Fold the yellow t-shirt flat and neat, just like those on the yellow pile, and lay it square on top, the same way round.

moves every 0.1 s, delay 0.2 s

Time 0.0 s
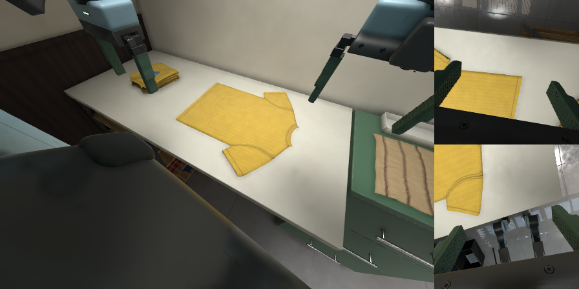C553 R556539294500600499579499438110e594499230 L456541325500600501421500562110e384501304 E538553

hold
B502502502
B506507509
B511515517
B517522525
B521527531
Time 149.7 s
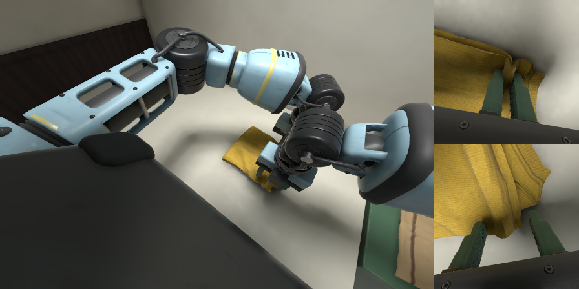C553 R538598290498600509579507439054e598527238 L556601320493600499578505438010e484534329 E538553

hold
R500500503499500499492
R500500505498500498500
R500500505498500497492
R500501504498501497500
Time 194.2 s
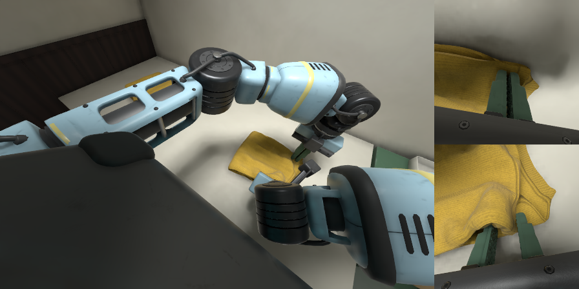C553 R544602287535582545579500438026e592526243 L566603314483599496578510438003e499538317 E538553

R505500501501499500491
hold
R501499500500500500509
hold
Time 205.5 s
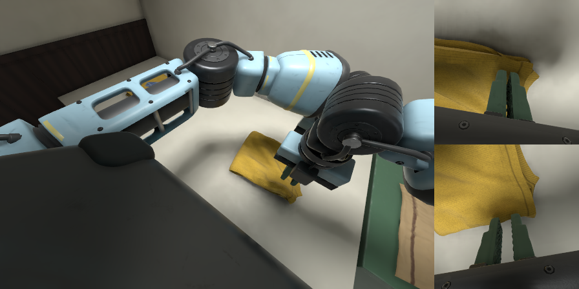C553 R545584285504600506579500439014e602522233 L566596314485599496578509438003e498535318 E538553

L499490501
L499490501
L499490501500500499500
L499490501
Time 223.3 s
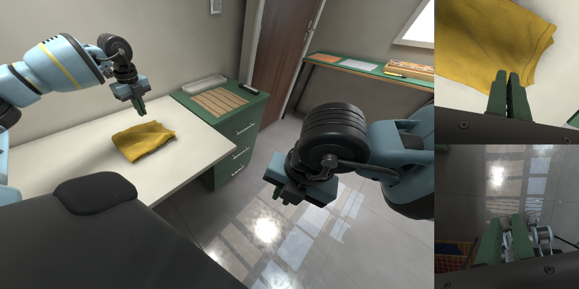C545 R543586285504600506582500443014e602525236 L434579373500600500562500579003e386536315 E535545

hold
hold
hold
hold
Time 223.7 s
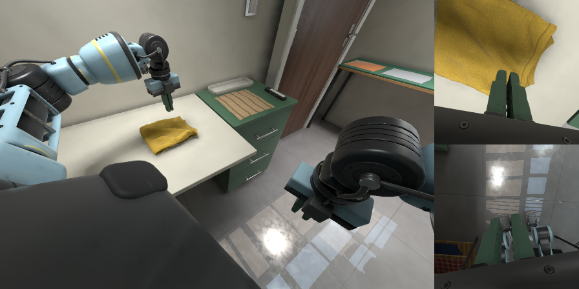C545 R549587280505600506574500433014e602525224 L452579380500600500571500571003e397536328 E542545

hold
L494505497500501500540
L487509493500503500540
L483513491500504500540
L482514490500504500540
L483516490500505500540
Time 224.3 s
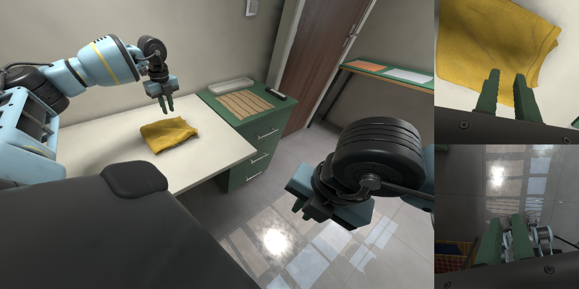C545 R549587280505600506574500433014e602525224 L449581379500600500572500569026e394538326 E542545

L486517492500505500535
L491518495500504500500
L496518498500503500500
L499518500
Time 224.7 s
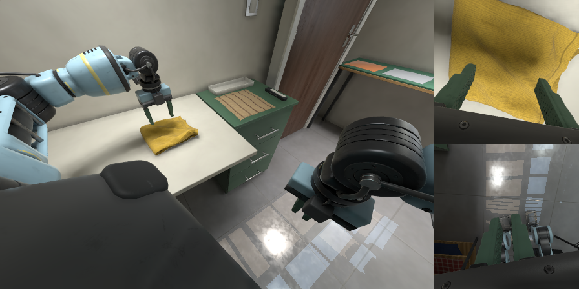C544 R549587280505600506574500433014e602525224 L442589375500600500577500564084e388541321 E542545

L500517500
L500515499
L500514499
L500512500
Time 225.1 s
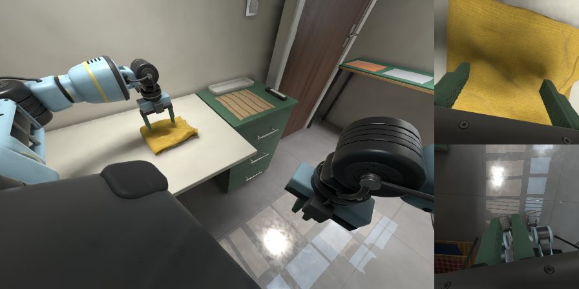C545 R549587280505600506574500433014e602525224 L441596375500600500579500562090e387542320 E542545

L500509500
L500505500
L500502500
hold
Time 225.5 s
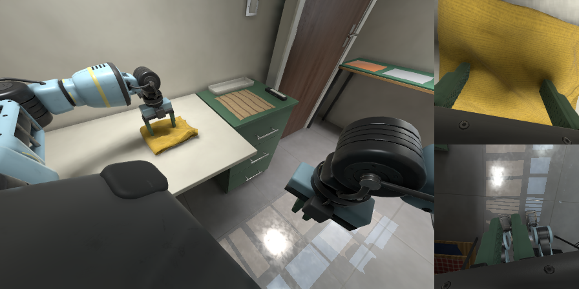C545 R549587280505600506574500433014e602525224 L441602374500600500579500562090e387542320 E542545

hold
L500501500
L500503500
L500504500
L500503500
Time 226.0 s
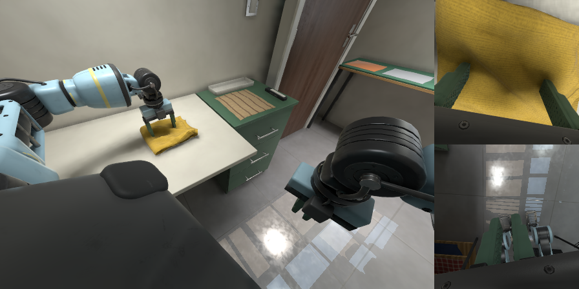C544 R549587280505600506574500433014e602525224 L441603374500600500579500562090e387542320 E542545

L500502500
L500502500
L500502500
L500502500
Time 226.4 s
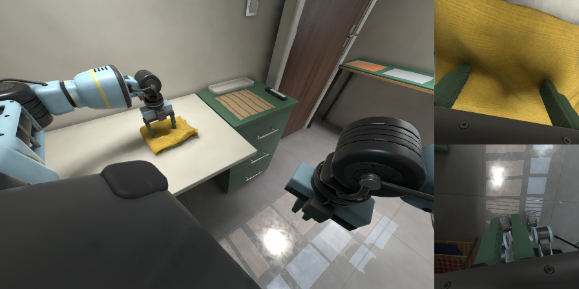C544 R549587280505600506574500433014e602525224 L441604374500600500579500562090e387542320 E542545

L500502500
L500502500
L500502500
L500502500
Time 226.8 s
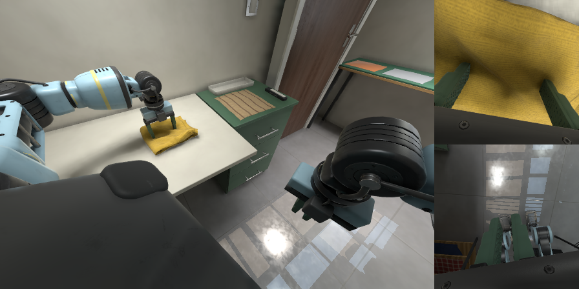C544 R549587280505600506574500433014e602525224 L441605374500600500579500562090e387542320 E542545

L500502500
hold
hold
hold
L500501500500500499500
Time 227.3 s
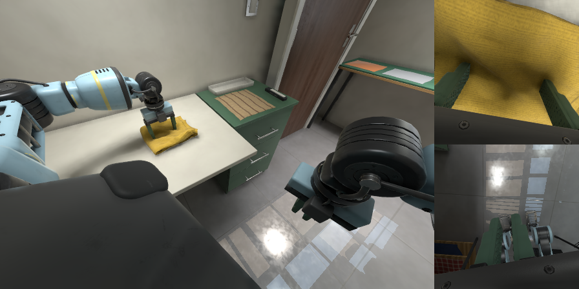C544 R549587280505600506574500433014e602525224 L441605374500600500579500562090e387542320 E542545

L500502500
L500503500501500499500
hold
hold
hold
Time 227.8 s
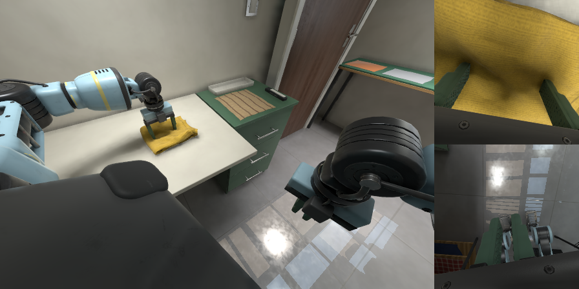C544 R549587280505600506574500433014e602525224 L441606374501600501579498562090e386543320 E542545

hold
L500502500
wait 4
L501502500500501500500
L503502499500503500500
L506502498500504500500
L508502497499506500500
L509502496499507499500
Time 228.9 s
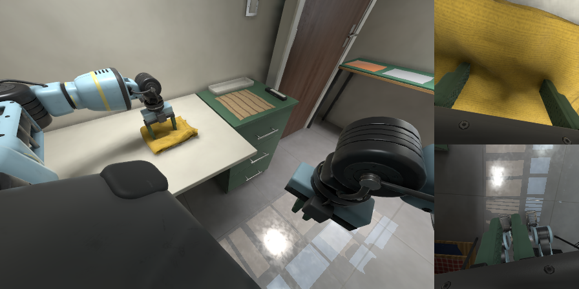C544 R549587280505600506574500433014e602525224 L442606374501600501580498560090e386543320 E542545

L510502496500508499500
L511502495500508500500
L512502495500509500500
L512502495500509500500
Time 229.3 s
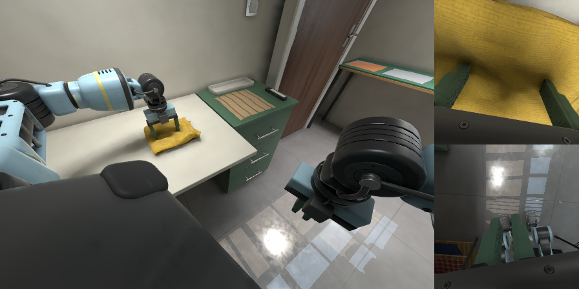C544 R549587280505600506574500433014e602525224 L445606373502600501585498552090e388542321 E542545

L512502495500509500500
L513502495500510499500
L513502495500510499500
L513502495499510500500
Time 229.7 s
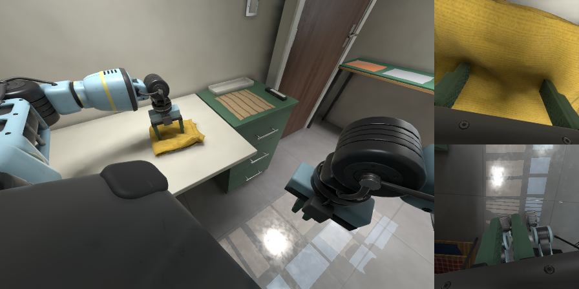C544 R549587280505600506574500433014e602525224 L450606371501600501591498541090e390542323 E542545

L513502495499510500500
L512502495500509500500
L512502495500509499500
L511502495500508499500
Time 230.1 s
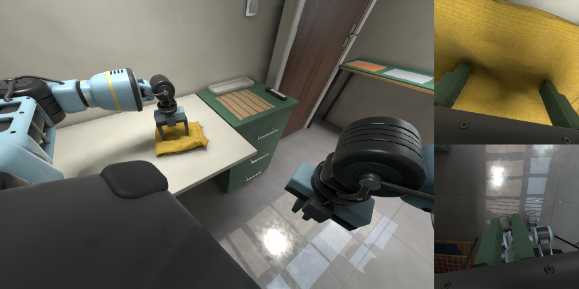C544 R549587280505600506574500433014e602525224 L456606369502600500596498526090e392542325 E542545

L510502496500507500500
L510502496500507500500
L509502497500506499500
L506502498500505499500
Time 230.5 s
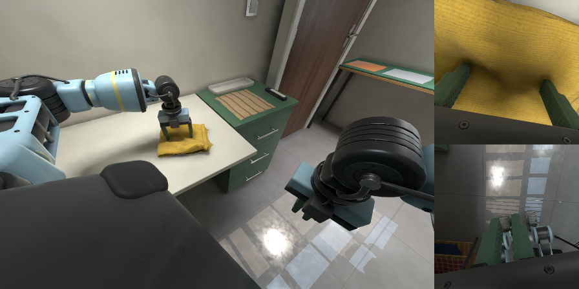C544 R549587280505600506574500433014e602525224 L460606367502600500599498515090e394542327 E542545

L503502499499503500500
hold
L501502500
hold
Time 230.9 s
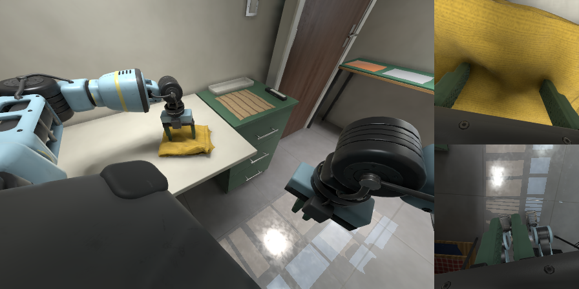C544 R549587280505600506574500433014e602525224 L463606366502600500600498508090e396542328 E542545

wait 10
L503502499500502500500
L506502498500504500500
L507502497500506499500
L508502496500507499500
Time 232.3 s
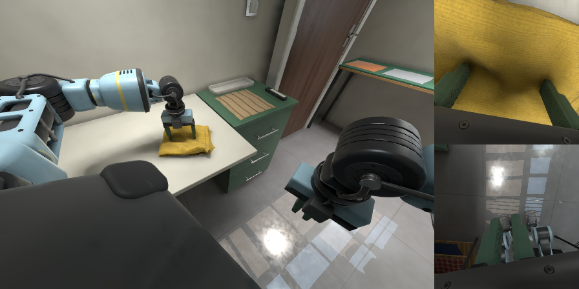C544 R549587280505600506574500433014e602525224 L464606366502600500600498507090e396542328 E542545

L509502496500507500500
L511502496500507500500
L511502495500508500500
L512502495500509500500
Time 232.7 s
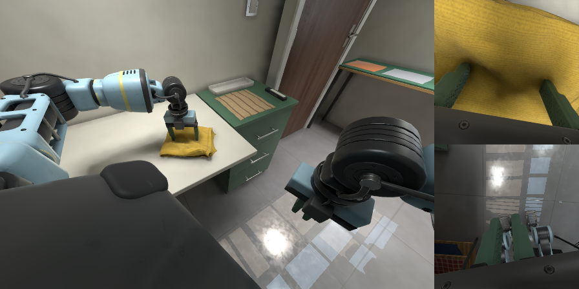C544 R549587280505600506574500433014e602525224 L467606365502600500600498497090e398542329 E542545

L512502495500510499500
L512502495499510499500
L513502495499510500500
L514502495500510500500
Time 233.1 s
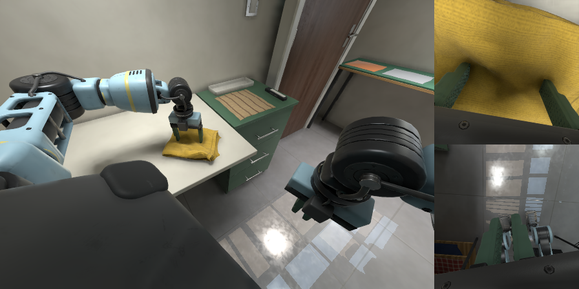C544 R549587280505600506574500433014e602525224 L472606363502600500599498485090e401542331 E542545

L514502495500510500500
L514502494500510499500
L514502494500511499500
L514502494500511500500
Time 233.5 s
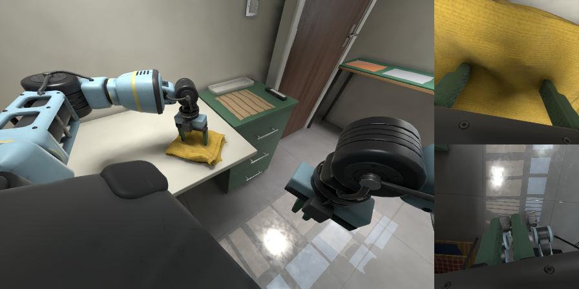C544 R549587280505600506574500433014e602525224 L477606360501600499595499470090e405542333 E542545

L514502495500511500500
L514502495499511500500
L514502495499510500500
L513502494500510499500
